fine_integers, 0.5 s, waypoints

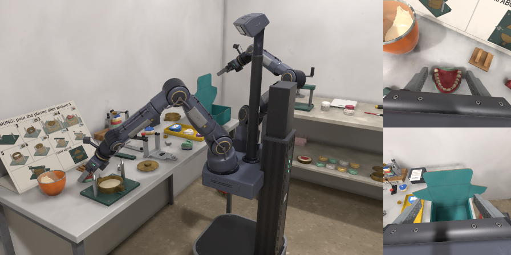R 274 -280 334, 82 0 -57, 0 -100 0, 110. L 480 621 24, 61 25 -75, 39 -92 0, 80. Base. Camera -522 1384 677, 49 -80 -35, -85 -52 -1
27379,-28014,33411,-27849,-28,-14489,11000,48016,62149,2395,-27637,-5628,-10374,7985,0,0,0

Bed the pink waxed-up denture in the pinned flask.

27339,-28073,33395,-27848,-22,-14490,11000,47911,62094,2495,-27625,-5637,-10387,7385,28,-39,-7
